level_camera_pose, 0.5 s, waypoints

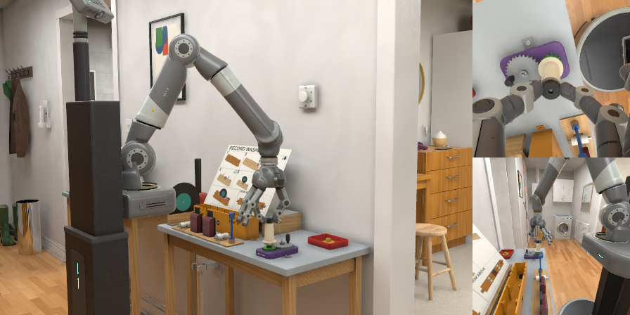R 108 367 1731, 0 100 0, -95 0 -30, 18, tips 0 -22 176, 30 94 176, 0 19 178, -30 95 177. Camera 501, 0 9 100, 100 1 0
R527592683500600500405500470018t500500500i500500500m500500500r500500500

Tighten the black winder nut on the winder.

R527592683500600500401500510003t500511496m500484494
